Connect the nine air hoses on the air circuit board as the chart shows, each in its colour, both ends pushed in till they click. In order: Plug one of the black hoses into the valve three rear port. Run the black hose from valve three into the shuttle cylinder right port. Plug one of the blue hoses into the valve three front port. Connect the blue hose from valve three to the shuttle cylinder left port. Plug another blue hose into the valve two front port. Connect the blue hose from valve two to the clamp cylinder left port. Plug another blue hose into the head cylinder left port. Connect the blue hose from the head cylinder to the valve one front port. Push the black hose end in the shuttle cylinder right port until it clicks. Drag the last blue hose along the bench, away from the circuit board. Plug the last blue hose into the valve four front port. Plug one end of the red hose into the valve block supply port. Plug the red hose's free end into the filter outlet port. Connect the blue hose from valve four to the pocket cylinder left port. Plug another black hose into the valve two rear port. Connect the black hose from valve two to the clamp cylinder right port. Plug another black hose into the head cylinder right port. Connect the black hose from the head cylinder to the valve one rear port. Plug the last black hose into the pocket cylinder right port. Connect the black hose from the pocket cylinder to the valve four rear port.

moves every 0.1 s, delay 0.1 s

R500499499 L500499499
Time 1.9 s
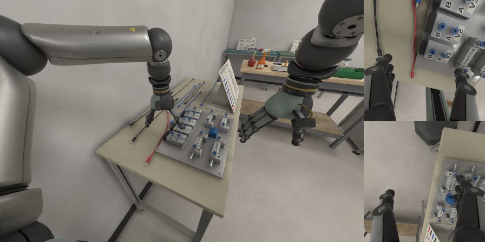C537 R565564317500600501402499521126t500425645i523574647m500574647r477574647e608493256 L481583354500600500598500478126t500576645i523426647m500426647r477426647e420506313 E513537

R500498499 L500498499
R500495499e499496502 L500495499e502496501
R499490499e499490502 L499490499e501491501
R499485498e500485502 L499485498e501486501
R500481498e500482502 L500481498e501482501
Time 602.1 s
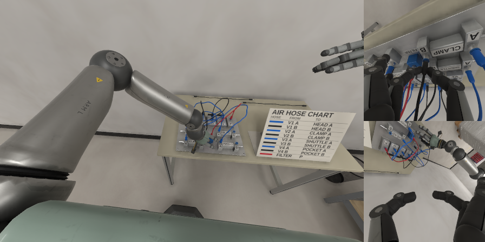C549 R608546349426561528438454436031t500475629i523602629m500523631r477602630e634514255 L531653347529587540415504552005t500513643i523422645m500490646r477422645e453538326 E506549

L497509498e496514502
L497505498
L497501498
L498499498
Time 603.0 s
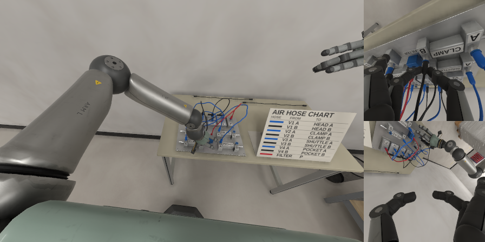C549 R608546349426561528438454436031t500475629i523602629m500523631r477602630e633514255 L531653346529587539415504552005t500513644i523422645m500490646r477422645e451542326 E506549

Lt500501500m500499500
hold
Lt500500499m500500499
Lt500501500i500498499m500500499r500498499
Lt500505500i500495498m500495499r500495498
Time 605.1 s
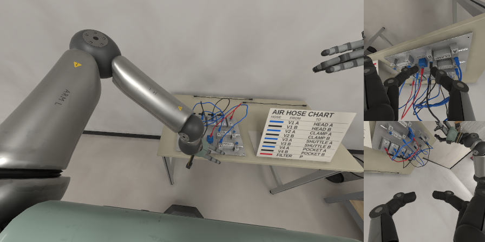C549 R608546349426561527438454436031t500475629i523602629m500523631r477602630e633514255 L523634322529587539415504553024t500522645i523398629m500480646r477397629e449526323 E506549

L499436499e481456482
L499436499e480460480
L499438499e480465480
L499448499e483474483
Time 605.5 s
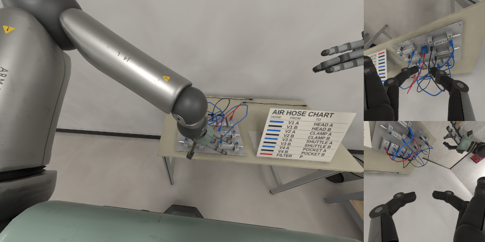C549 R608546349426561527438454436031t500475629i523602629m500523631r477602630e633514255 L523607322529587539415504553024t500522645i523398629m500480646r477397629e442507316 E506549

L499463499e488483488
L500479499e494491493
L500491500e498497498
hold
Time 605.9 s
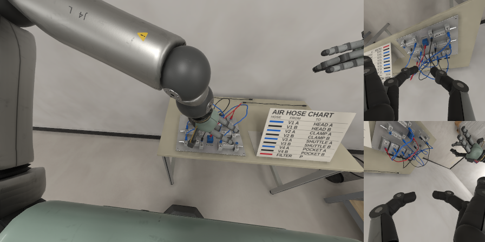C549 R608546349426561528438454436031t500475629i523602629m500523631r477602630e634514255 L523591322528587539415504553024t500522645i523398629m500480646r477397629e436498310 E506549

hold
hold
hold
hold
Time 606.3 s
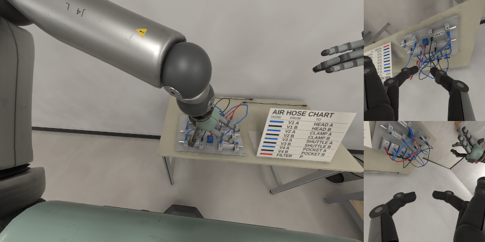C549 R608546349426561528438454436031t500475629i523602629m500523631r477602630e633514255 L524590322528588539415504553024t500522645i523398629m500480646r477397629e436498309 E506549

L498500499
hold
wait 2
B500499500
B502495500
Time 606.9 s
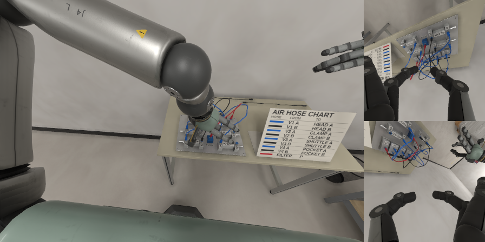C549 R608546349426561528438454436031t500475629i523602629m500523631r477602630e633514255 L523590322528588539415504553024t500522645i523398629m500480646r477397629e436498310 E506549

B505490500
B507485500
B509480500
B512474500
